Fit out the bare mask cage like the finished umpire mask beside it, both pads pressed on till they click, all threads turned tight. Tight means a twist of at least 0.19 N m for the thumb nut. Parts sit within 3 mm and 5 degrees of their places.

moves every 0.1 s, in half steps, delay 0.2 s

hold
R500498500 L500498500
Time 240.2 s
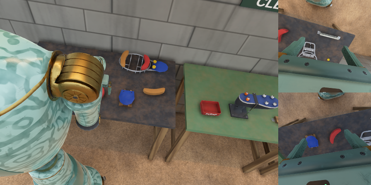C554 R469735413500600500400500507110e470678341 L375732423500600501400500507110e357677352

Re496510501 Le504510499
Re492520500 Le509520498
Re490520499 Le509520498
R500500500 L500500500
hold
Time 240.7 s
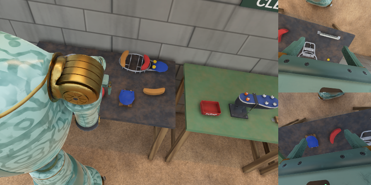C554 R469735414500600500400500507110e468681341 L375732423500600501400500507110e358680351

hold
hold
hold
Re498506500 L500498498e502506499
Le504510499
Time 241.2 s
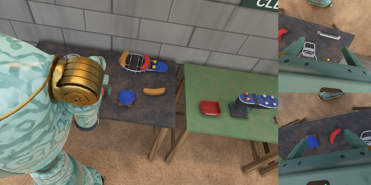C554 R469735414500600500400500507110e468681341 L375732423500600501400500507110e358680352

L500500500
hold
hold
hold
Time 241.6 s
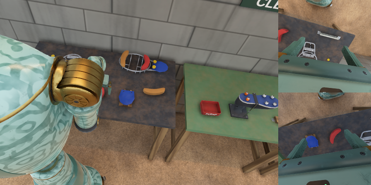C554 R469735414500600500400500507110e468682341 L375732423500600501400500507110e359682351

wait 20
R511482497e505506497 L504480507500506500500
R524460494e507506498 L510458519500512500500
R537442491e502502500 L515436531500516500500
R543434492e501498504 L518424535500520500500e526484546
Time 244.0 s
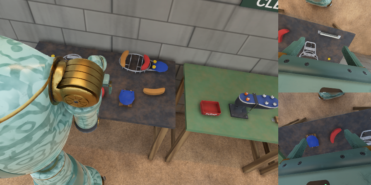C554 R473729413500600500400500507110e469683340 L376726426500600501401500513110e361682354

R528458495e502498507 L511450523500514500500e486490538
R509486498 L502486509e446496526
Le428496523
L497500497e421492527
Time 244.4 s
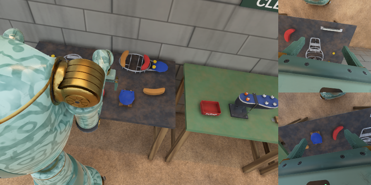C554 R478722412500600500400500507110e469683341 L378717430500600501402500521110e359680361

L499502496498500500500e418484531
Le421476534
Le424468539
L499502498e428462540
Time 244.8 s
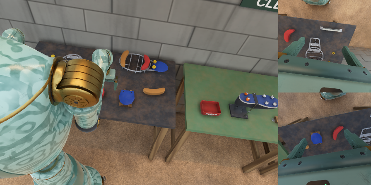C554 R477722412500600500400500507110e469683341 L378717430500600501402499522110e342676368

Le436458541
Le442454543
Le450450543
L499500498e456446543
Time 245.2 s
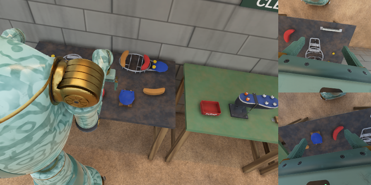C554 R477722412500600500400500507110e469683341 L378717430500600501402499522110e328667377

Le464444543
Re513500499 Le475454535
Re546502497 L498500500
R500500500e573500498
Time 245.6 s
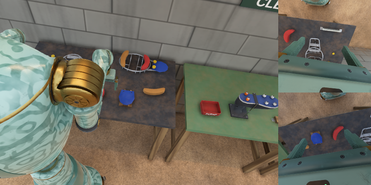C554 R477722412501600500400501507110e470683341 L378717430500600501402500521110e320656386

Re584494501
Re592488505
Re593480509
Re593474515
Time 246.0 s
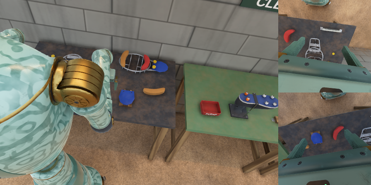C554 R478722412501600500400501507110e487682342 L378717430500600501402500521110e320655386

R498498500e590466521
Re584460526
Re577454530
Re570450532
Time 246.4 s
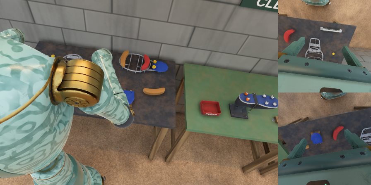C554 R477722412501600500400501507110e506674346 L378717430500600501402500521110e320656386

R511484497e569444530 L504482507500504500460
R531450491e568442515 L512444526500516500460
R548424489 L518414542500524500470
R554416491 L522406545500526502500
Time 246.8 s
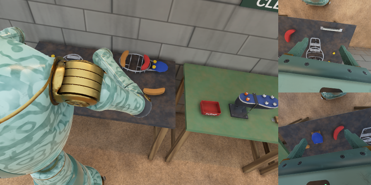C554 R480717411501600500400501508110e522663352 L379712432500600501404500527070e321653389

R552416490 L520408542500526502500
R552414490 L517406546500526500500
R552414489 L518408544498526500500
R552416489e545440487 L516414541500524500500
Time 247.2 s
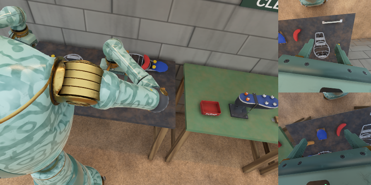C554 R492699409501600501400501508110e534650350 L384691442500600501411500546062e325642399

R554416491e539440485 L516426535500520500500
R554416491e537436485 L512444526500514500500
R552418490e534436482 L508466517500508500500
R546422489e528440480 L502486507500504500500
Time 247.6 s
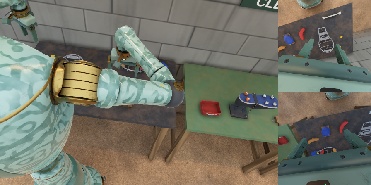C554 R504680406500600501400500508110e544636346 L387674450500600500419500559062e331632406

R539432491
R531448493
R520468495
R511486499
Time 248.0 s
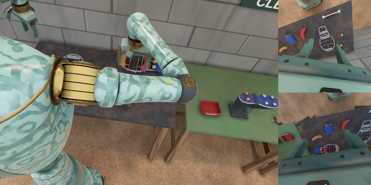C554 R513666404500600500400500508110e548625343 L387673451500600500420500560062e332631407

hold
hold
hold
R499500498
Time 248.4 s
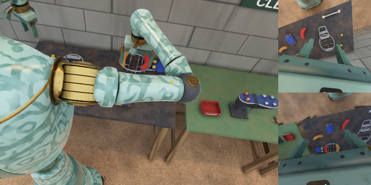C554 R514664404500600500400500508110e549623342 L387673451500600500420500560062e332631407

R499504498 L500504498
R500512498e502502499 L500512498e495500503
R500520500e504508499 L500520500e493504504
R500526500e502516500 L498524500e493512504
R500532500e502524499 L498530500e495520503
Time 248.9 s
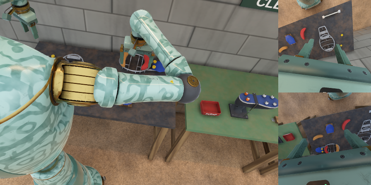C554 R514666404500600500400500508110e549624342 L387675451500600500420500560062e331632407

R499536498e502528499 L500536500e495526503
R500542498e502534499 L500544500e495532503
R500548500e500538498 L500548500e496536501
R500550500e500538500 L498550500e498538501
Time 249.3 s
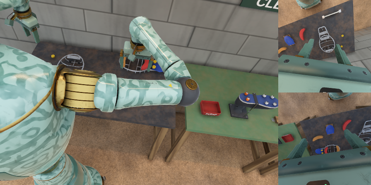C554 R514675404500600500400500508110e550630342 L387684451500600500420500560062e330638408

R500544500e500538498 L500544500e498536501
R498540500e500538500 L500540498e498534501
R499540498e500536500 L500538498e498534501
R500540498e500536498 L499540498e498536501
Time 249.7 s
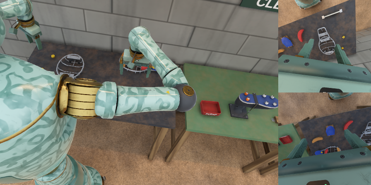C554 R514686404500600500400500508110e550639342 L387694451500600500420500560062e329646408

R500536500e500534500 L500536500e498532501
R500534500e502532500 L500534500e498532501
R500538500e502536500 L500538500e498536501
R500542498e500540500 L500542498e498538501
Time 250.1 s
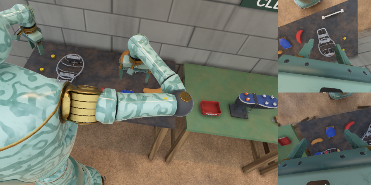C554 R514693404500600500400500508110e550647342 L387702451500600500420500560062e329653408

R500540498e500540500 L500542498e498536501
R500536500e502536500 L498538500e498534501
R498538500e501534502 L498536500e498534501
R498538500e502536500 L500538500e497534503
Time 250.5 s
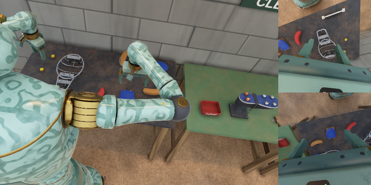C554 R514703404500600500400500508110e550655342 L387712451500600500420500560062e329661409

R500540500e502540500 L500542500e497538503
R500540498e502540500 L500540500e497540503
R500542498e502540500 L498542500e497540503
R500544500e502540500 L498544500e497540503
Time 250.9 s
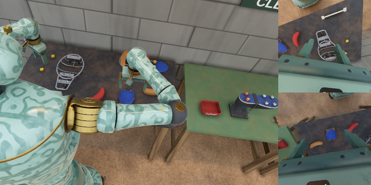C554 R514711404500600500400500508110e550664342 L387720451500600500420500560062e328670409

R498544500e501542502 L500544498e497540503
R500544500e502542500 L500544498e497540503
R500540500e502538500 L500540500e497538503
R500536498e502536500 L500536500e497536505
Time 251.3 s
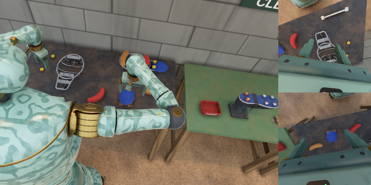C554 R514723404500600500400500508110e551673342 L387731451500600500420500560062e327679410

R499542498e502538500 L500540498e497538505
R500542500e501540502 L500542498e497540505
R500544500e501540502 L500544500e497540505
R500542500e501538502 L498542500e497538505
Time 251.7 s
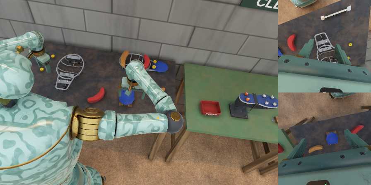C554 R514732404500600500400500508110e551681342 L387740451500600500420500560062e327687411

R500540500e502536500 L498540500e497536505
R499538498500498502500e502534500 L500538500e497536505
R499536498e502534500 L500536500e496534507
R500538500500500500500e501536502 L500540498e496534507
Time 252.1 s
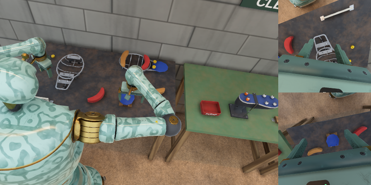C554 R514741404500600500400500507110e551690342 L387750451500600500420500560062e326696413

R500540500e501536502 L500540498e496536507
R500538498e502534500 L500536500e496534507
R500536498e502532500 L498534500e496532507
R500530498e501530502 L499530498e494528509
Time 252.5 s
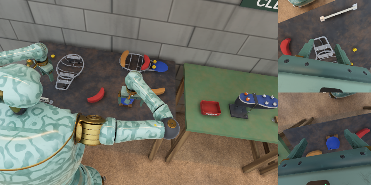C554 R514750404500600500400500507110e552697343 L387758451500600500420500560062e325703414

R498522500e501528502 L500524498e494524509
R500516500e501520502 L500516500e496514507
R500510498e500510502 L500510500
hold
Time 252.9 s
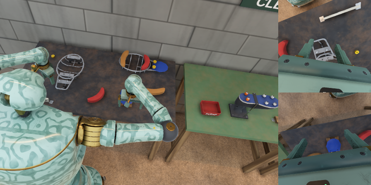C554 R514755404500600500400500507110e552703343 L387764451500600500420500560062e324708416

L499500498
hold
hold
hold
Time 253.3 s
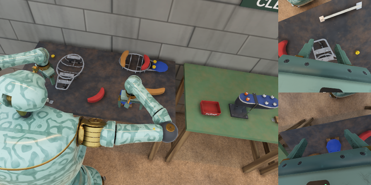C554 R514756404500600500400500507110e552703343 L387764451500600500420500560062e324708416

B501500499
B503499496
B505498491
B508496486
B511495482
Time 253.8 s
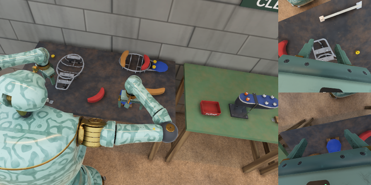C554 R515755404500600500400500508110e553703342 L388764452500600500421500561062e325708418

B513494479
B515494475
B517493471
B519491467
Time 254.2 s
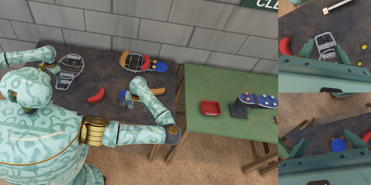C554 R524756402500600500401500515110e557703338 L401764459500600500425500566062e335708429

B521490464
B523489462
B525489459
B526488456
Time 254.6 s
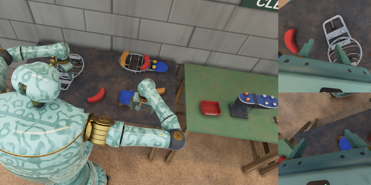C554 R535756399500600500403500524110e562703331 L417764467500600500432500573062e351708446

B526488455
B527487454
L500500498 B528487453
B528487452
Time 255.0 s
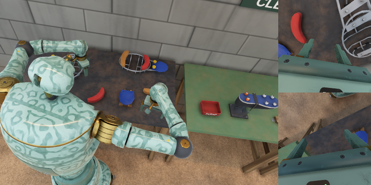C554 R550756393500600500407500537110e568703322 L443764476500600500442500582062e375708465

B528487452
B528487453
B527487454
B527487454
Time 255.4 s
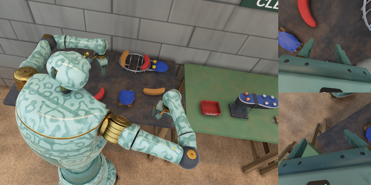C554 R565756384500600500414500550110e573703311 L472764482500600500455500589062e403708481

B526488456
B526488457
B524489459
B522490463
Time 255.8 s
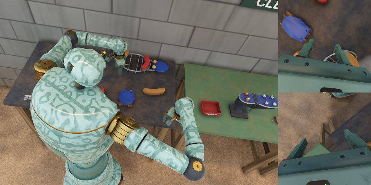C554 R579756373500600500422500562110e576703300 L500764484500600500468500595062e432708492

B520491466
B518492469
B516493472
B514494476
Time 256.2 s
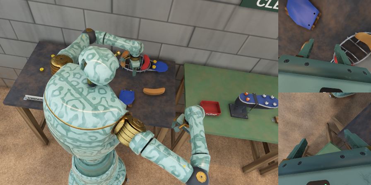C554 R588756363500600500429500571110e577703291 L523764482500600500479500598062e454708497

B512494480
B510496485
B507497489
B504498492
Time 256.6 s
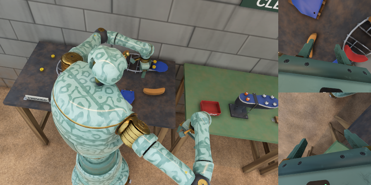C554 R594756357500600500434500575110e577703286 L536764480500600500486500599062e468708500

hold
hold
hold
hold
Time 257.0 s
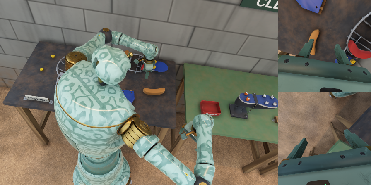C554 R595756355500600500436500577110e577703285 L540764479500600500488500599062e471708500

hold
hold
hold
L517506490
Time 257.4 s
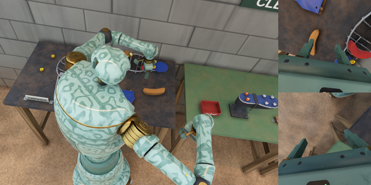C554 R595756355500600500436500576110e577703285 L540764479500600500488500599062e471708500

L538514481500502500500
L557524471
L569534466500502498500
L562540468500502498500
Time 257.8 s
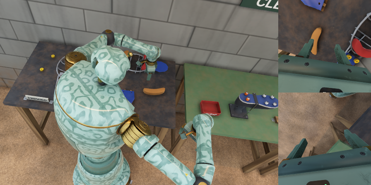C554 R595756355500600500436500577110e577703285 L549769474499600500489500599062e478710496

L550544473
L538550479500502498500
L526554486
L514550493
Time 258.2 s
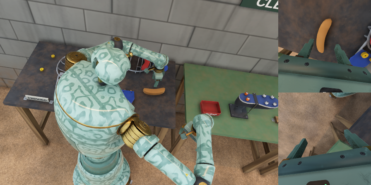C554 R595756355500600500436500576110e577703285 L560779469499600500490500600062e489717487

L505540497
L500522498
hold
hold
